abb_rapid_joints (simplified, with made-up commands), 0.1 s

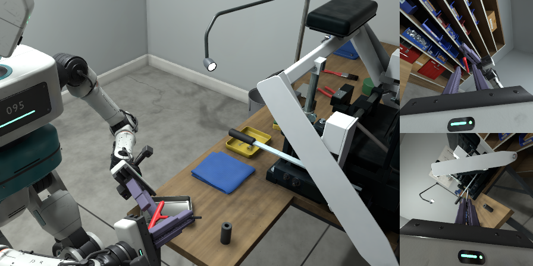R joints 63 7 -34 47 -67 66 -13, 644 74 934, 11 99 -9, 46 -13 -88, 4. L joints 7 33 -36 122 -44 -19 -51, 534 73 887, 87 -46 18, -38 -41 83, 35. Torso joints 217. Camera 1056 -463 1632, -48 67 -57, 80 60 4
T_ROB_R: MoveAbsJ [62.7,7.3,-34.5,46.8,-66.6,66.5,-13.5], v10, fine, tool0;
T_ROB_R: g_MoveTo 3.6;
T_ROB_L: MoveAbsJ [7.4,32.6,-35.7,122.0,-44.1,-19.2,-51.2], v10, fine, tool0;
T_ROB_L: g_MoveTo 35.2;
Set_torso [216.9];

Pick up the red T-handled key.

T_ROB_R: MoveAbsJ [62.4,6.6,-33.8,45.7,-65.9,66.5,-15.3], v50, fine, tool0;
T_ROB_R: g_MoveTo 0.0;
T_ROB_L: MoveAbsJ [7.5,31.5,-35.8,121.7,-43.9,-20.3,-51.1], v50, fine, tool0;
